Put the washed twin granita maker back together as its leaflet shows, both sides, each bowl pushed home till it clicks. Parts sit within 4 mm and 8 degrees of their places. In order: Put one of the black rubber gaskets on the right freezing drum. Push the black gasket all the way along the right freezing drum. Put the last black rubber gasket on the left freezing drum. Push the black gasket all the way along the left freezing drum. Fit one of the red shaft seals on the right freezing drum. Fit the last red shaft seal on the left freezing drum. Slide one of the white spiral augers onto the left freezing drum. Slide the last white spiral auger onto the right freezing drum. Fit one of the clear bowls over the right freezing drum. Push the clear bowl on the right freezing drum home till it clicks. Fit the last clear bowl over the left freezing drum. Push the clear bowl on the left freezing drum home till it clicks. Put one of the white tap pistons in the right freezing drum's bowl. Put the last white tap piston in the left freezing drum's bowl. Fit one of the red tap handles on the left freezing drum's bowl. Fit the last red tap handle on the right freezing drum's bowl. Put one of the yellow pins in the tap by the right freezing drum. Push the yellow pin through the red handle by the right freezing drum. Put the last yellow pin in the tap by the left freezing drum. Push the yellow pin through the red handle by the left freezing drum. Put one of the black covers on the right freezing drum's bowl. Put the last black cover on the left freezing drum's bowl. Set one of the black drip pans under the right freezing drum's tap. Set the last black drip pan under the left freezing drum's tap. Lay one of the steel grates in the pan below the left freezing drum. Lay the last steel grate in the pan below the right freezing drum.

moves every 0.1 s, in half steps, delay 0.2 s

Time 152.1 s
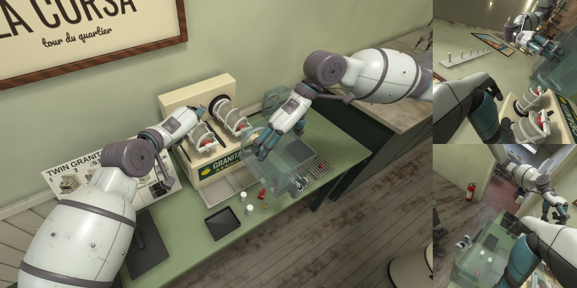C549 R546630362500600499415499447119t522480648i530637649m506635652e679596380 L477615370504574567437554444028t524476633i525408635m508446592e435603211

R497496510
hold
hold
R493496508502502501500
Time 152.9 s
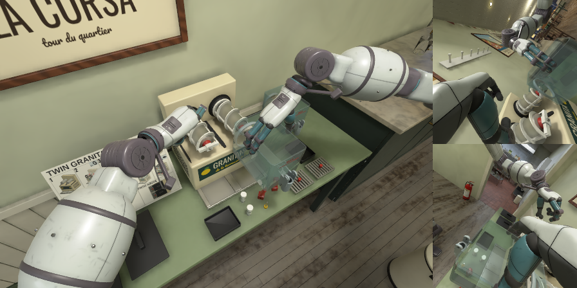C549 R542630369499600499414499448119t522481648i530638649m506635652e673597381 L478615370504574567436554445028t524476633i525408635m508446592e435603211

R481496530
R482496531
R481496533
R479496537
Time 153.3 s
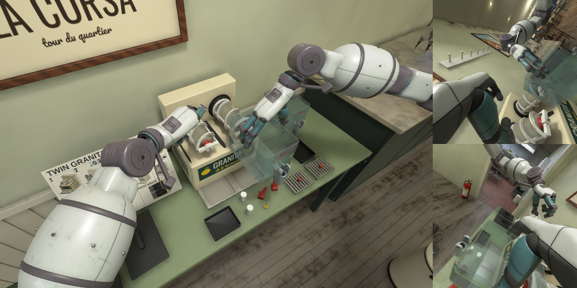C549 R538630375498600500415499448119t522481648i530638649m506635652e669597383 L477615370504574567436554444028t524476633i525408635m508446592e435602211

R476496539
R474496543
R474494543
R475496544e471492511
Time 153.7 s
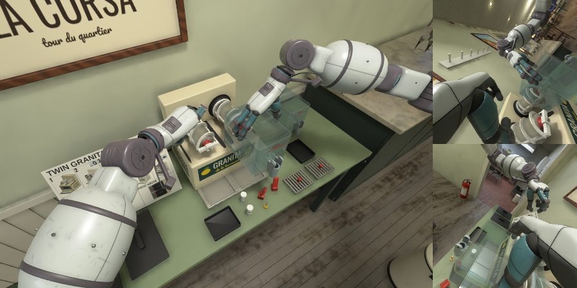C549 R533631384499600500415499448119t522481648i530638649m506635652e664598384 L478615370504574567436554444028t524476633i525408635m508446592e435603211

R475496541e471492511
R474496543t497515503i499479506e470494508
R475494544e468496507
R474494543e467494506
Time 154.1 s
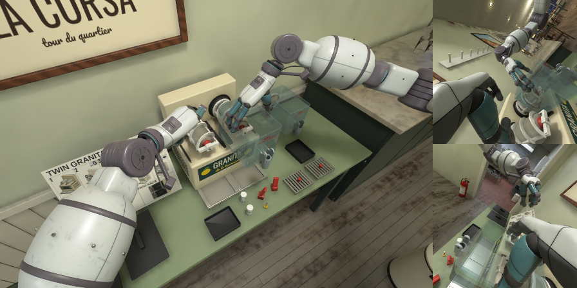C549 R527631393499600500415499448119t522481648i530638649m506635652e657597386 L477615370504574567436554444028t524476633i525408635m508446592e435603211

R475496541e467494506
R474494543e466492508
R476496542e467494506
R480500532e473496503
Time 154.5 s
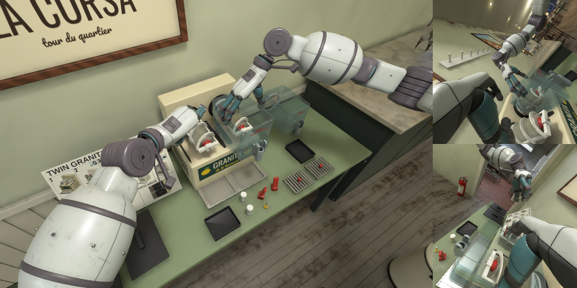C549 R522631402499600500415499448119t521480648i530637649m506635652e649596388 L477615370504574567436554445028t524476633i525408635m508446592e435603211

R487500523t498511502i499484505m501491501e483496502
R494502510t499504501i500495502m500497501e493498501
R499500502t500499500i500501500m500501500
hold
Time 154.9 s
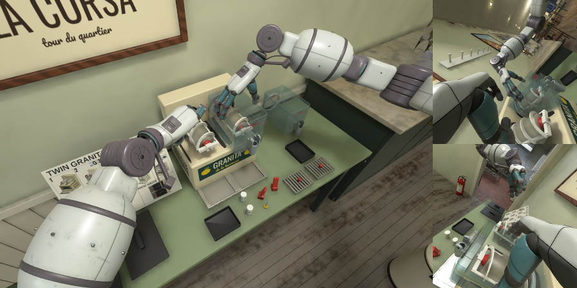C549 R518631409499600500415499448119t521480648i530638649m506636652e643595389 L477615370504574567436554445028t524476633i525408635m508446592e435602211

Rt500499499i500499500m500500499
R501500498500500500500t500499499i500499500m500501499
Rt498498498i500501498m500503497
R500498500t500494496i500506495m500508494
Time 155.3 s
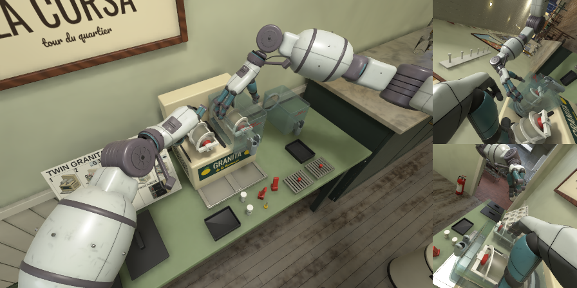C549 R518631409498600500415498448119t521478647i530640648m506637651e643595389 L478615370504574567436554445028t524476633i525408635m508446592e435603211

R500498500t503492494
Rt501496497i500503498
Rt500499499
hold
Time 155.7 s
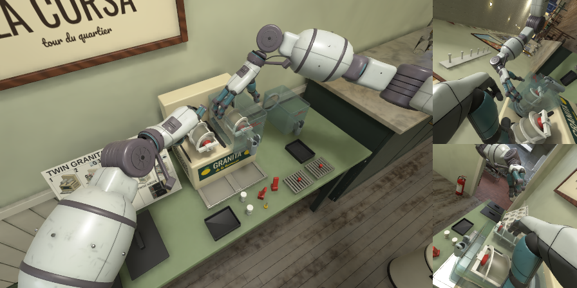C549 R518631409498600500415498448119t523473643i530645644m506645646e642595389 L478615370504574567436554445028t524476633i525408635m508446592e435603211

hold
R502474497t500501501i500498501m500498501
R507452488m500499500
R518446471505500503500t500505503i500496502m500497501
R529460452509498505500t500502502i500498502m500497502
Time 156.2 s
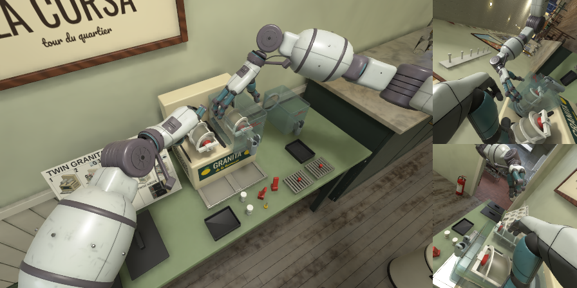C549 R518630409498600500414499448119t522472643i530644644m506645645e643594389 L478615370504574567436554444028t524476633i525408635m508446592e435603211

R541478431511496509500t500505504i500495504m500494505
R549494417515496511500t500506504i500493505m500492506e585504484
R555506410518496513500t500509505i500490506m500490506e595506478
R554508409520494514500t500507504i500489505m500489504e593508474
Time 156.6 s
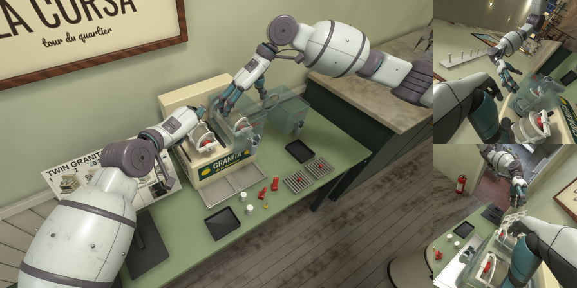C549 R523621400495600506415499447119t521475646i530641647m506641648e652593388 L477615370504574567436554445028t524476633i525408635m508446592e435603211

R546530423522492514500t500508504i500489504m500489502e585516467
R534548443522492517500t500509503i500489502m500489501e574522466
R517556470519494515500t500510502i500492501m500489500e554524469
R505558491516494512500t500509501i500492500m500489500
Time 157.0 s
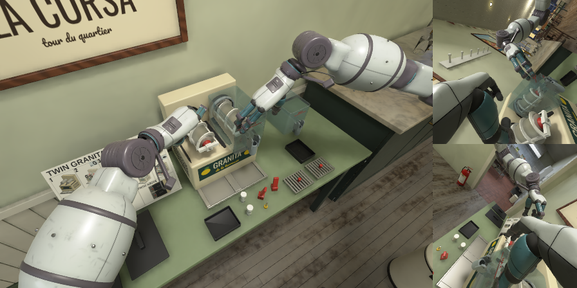C549 R534624382484596521417499444119t521485651i530628654m506627654e672595383 L478615370504574567436554445028t524476633i525408635m508446592e435603211

R497546505515496511500t500509500i500496500m500495500
R497548505511496509500t500504500i500496500m500496500
R498544503511496509500t500504500i500496500
R500540504512496507500t500501500i500501500m500499500
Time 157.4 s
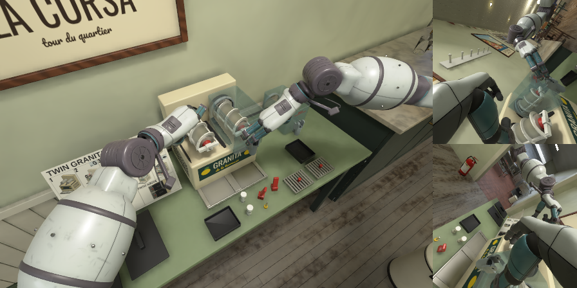C549 R536635379474591533419499441097t521498654i530616655m506614654e680600377 L477615370504574567436554445028t524476633i525408635m508446592e435602211

R500542504512498507500t500507500i500497500m500498500
R496542507511498509500t500500499i500499500m499500500
R493540512509498508500t499500500i500501500
R490532517509498505500t500499500i500500499
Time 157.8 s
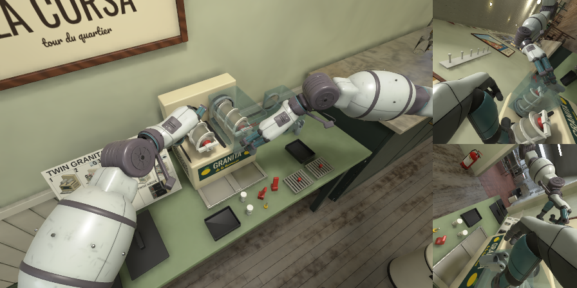C549 R535644381468586540421499439091t521502654i530615655m506613654e683604374 L478615370504574567436554445028t524476633i525408635m508446592e435603211

R490522517t500501500i500499500
R489514515
R490506513
R493500512
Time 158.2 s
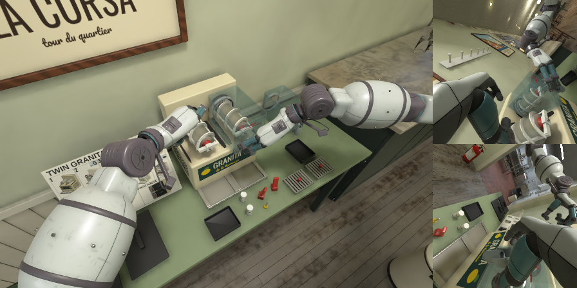C549 R533651384465583544422500438090t521503653i530613654m505613654e683607372 L478615370504574567436554445028t524476633i525408635m508446592e435603211

R493500512
R493500512t497501500
R493500512
R492500514t496501500m501500500
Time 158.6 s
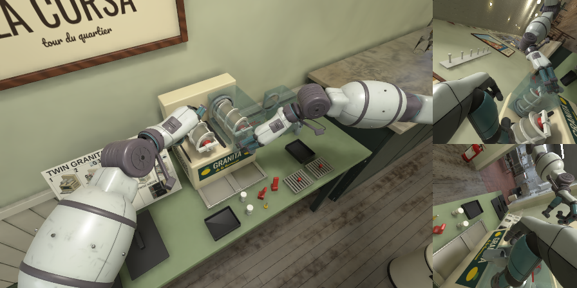C549 R532651386465583544422500438090t523502653i530613655m505613654e682607373 L478615370504574567436554445028t524476633i525408635m508446592e435603211

R492500514t496501500
R493500512
R495500509t495502500
Rt493501500m499500500
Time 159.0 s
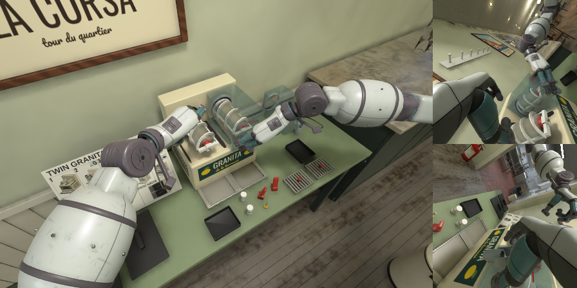C549 R530651388465583544421500438090t524502653i530613655m506613654e680607373 L478615370504574567436554445028t524476633i525408635m508446592e435603211

hold
Rt492500500
R498500503t491500499 L496502500
R510494487t491499499 L483500493498496499500
R523484467t491499499 L469500482497492496500
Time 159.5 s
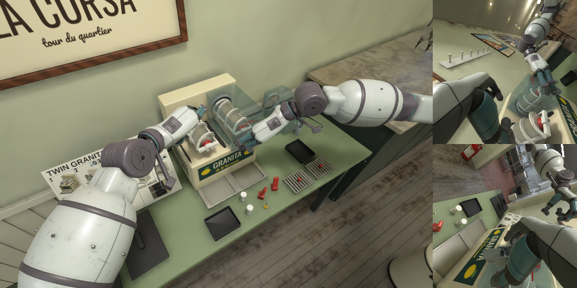C549 R530651388465583544421500439088t524504654i530613655m506613654e680608374 L478615370504574567436554445028t524476633i525408635m508446592e435603211

R544470454498498499500 L452498466494490494500
R561462456495500497500t503497500i500502500m500502500 L442500456492488493500
R572458495491502495500t505494500i500506500m500505500 L438498456492486493500
R575462538487502490500t505491500i500509499m500509500 L441502462492488493500
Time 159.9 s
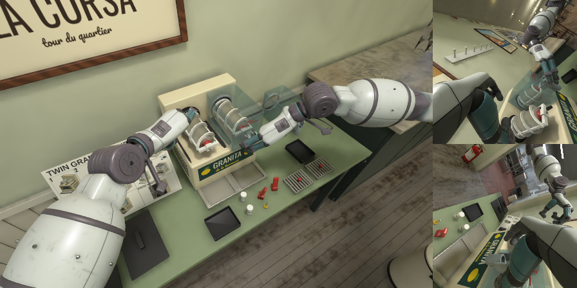C549 R537647382465583544421500438089t515503653i530613655m505613654e685605372 L469615365502576565442554439028t524476633i525408635m508446592e434599205

R576462565484502488500t503490500i500510500m500510500 L453502474493490496500
R573464573482504487500t501490499m500511500 L466502483495492497500
R574468576484506488500t501490498i500509498m500511499 L483500490
R573472578484504488500t500489496i500509496m500511497e526458499 L493500496
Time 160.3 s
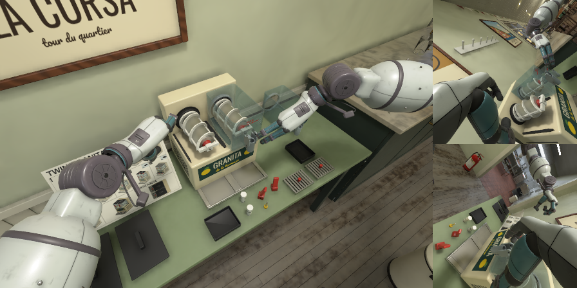C549 R553639389471589536420499440112t521492653i530625655m505624655e697594370 L458615357500579561449553432028t524476633i525408635m508446592e434592195

R569482582484504488500t500488495i500508496m500510495
R563492588484504488500t500489494i500507495m500510493 L500500500
R556508591485504489500t500490494i500514491m500510493
R552518596485504489500t497494495
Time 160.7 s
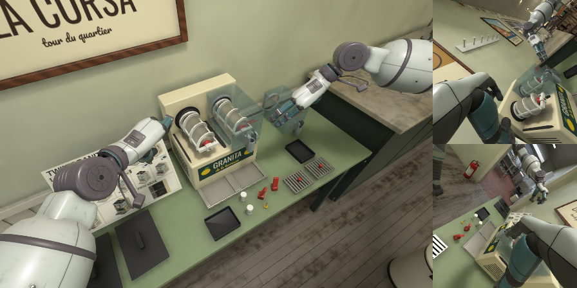C549 R567634403478594528419498442119t521480649i530631653m505636652e703586370 L457615356500579561450553431028t524476633i525408635m508446592e433590194

R543530595487506490500t499497497
R537538594490506490500t501499498i500503498
R531546591490504490500e454512525
R526548593492502491500t501500500
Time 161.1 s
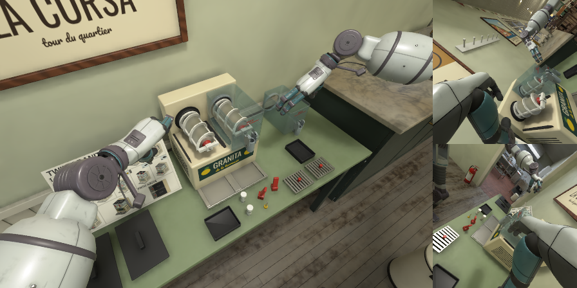C549 R578638422485597518417497444119t520471643i530644644m505646645e700587372 L457615356500579561450553431028t524476633i525408635m508446592e433590194

R525550594492504491500
R527556591492504491500
R526554593492504491500
R524552592492504491500
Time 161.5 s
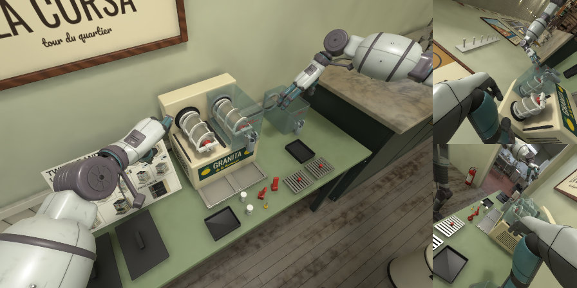C549 R585649444492599509416498446119t522471642i530645644m505646645e689590377 L457615356500579561450553431028t524476633i525408635m508446592e433590194

R523550589493504492500
R522548583493502492500
R517538567496502491500
R510528547498502492500
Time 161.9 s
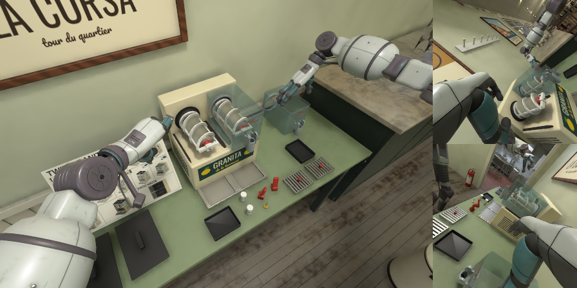C549 R590660463496600502415497448119t522471642i530645644m505646645e670594384 L457615356499579561450553431028t524476633i525408635m508446592e433590194

R507514525
hold
R503500502
hold
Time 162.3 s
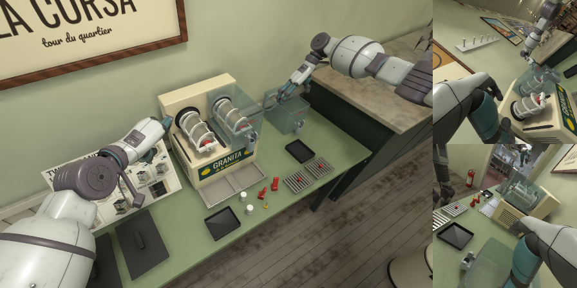C549 R592665471499600499414499449119t522471642i530645644m505646645e653592388 L457615356500579561450553431028t524476633i525408635m508446592e433590194

hold
R503502506
R508504509
R508502507
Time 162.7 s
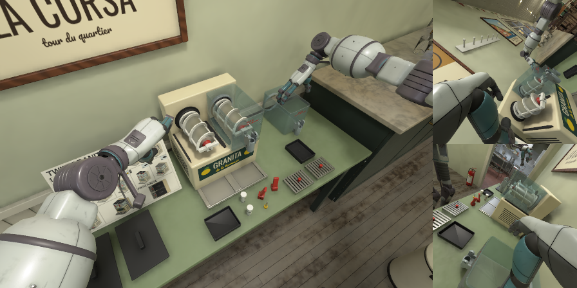C549 R593665471500600500414500449119t522471642i530645644m505646645e653592388 L457615356500579561450553431028t524476633i525408635m508446592e434590194

hold
hold
hold
R500520500
R500540500
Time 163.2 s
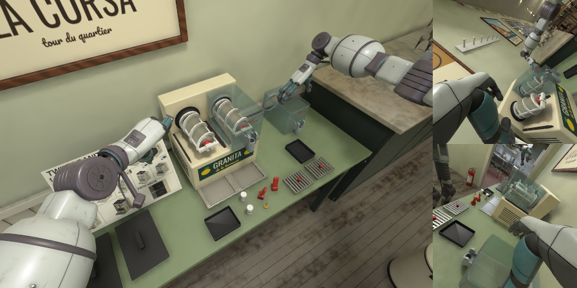C549 R594666473500600500414500449119t522471642i530645644m505646645e652592389 L457615356500579561450553431028t524476633i525408635m508446592e433590194

R498552499500502500500
R499548502
R500542500
R500532500
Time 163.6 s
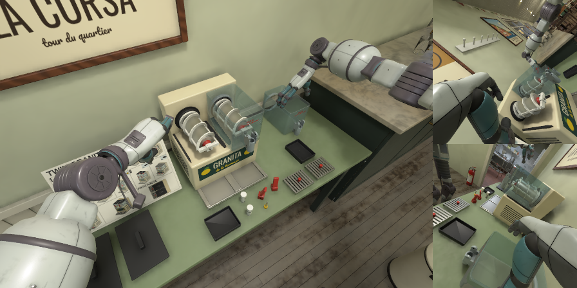C549 R594673473500600500414500449119t522471642i530645644m505646645e648594388 L457615356500579561450553431028t524476633i525408635m508446592e433590194

R500516500
hold
hold
R502502501t500502501i500498501m500498501
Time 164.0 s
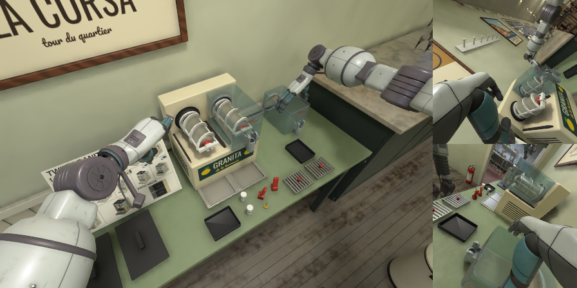C549 R594679473500600500414499450119t522471642i530645644m505646645e643596388 L457615356500579561450553431028t524476633i525408635m508446592e433590194

Rt500505504i500494504m500495504
Rt500508506i500491506m500491506
Rt500510507i500490507m500490507
Rt500504502i500495503m500489506
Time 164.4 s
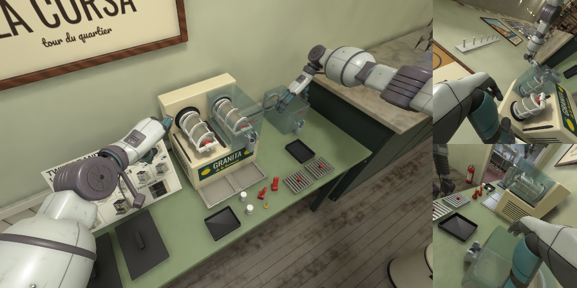C549 R594680473500600500414500450119t522473644i530643645m505644646e643596388 L457615356500579561450553431028t524476633i525408635m508446592e433590194

Rt500503499i500490504m500495502
Rt501516504i500483506m500494501
Rt501526507i500480507m501491501
Rt501528507i499478507m501490502
